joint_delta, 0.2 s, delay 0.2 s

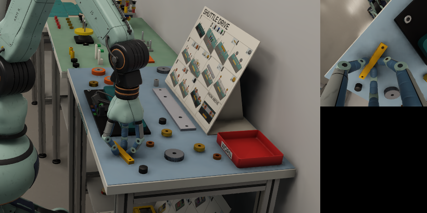R joints 52 7 117 12 50 -74, 240 -307 16, 0 0 -100, 97 26 0, 22, tips 0 -21 147, 16 10 147, -14 9 147. Torso joints 147. Base. Camera -41 -1401 639, 29 87 -40, 95 -29 8

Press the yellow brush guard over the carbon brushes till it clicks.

R500501500500500500478t500517493i480488489m518488489 B500500500
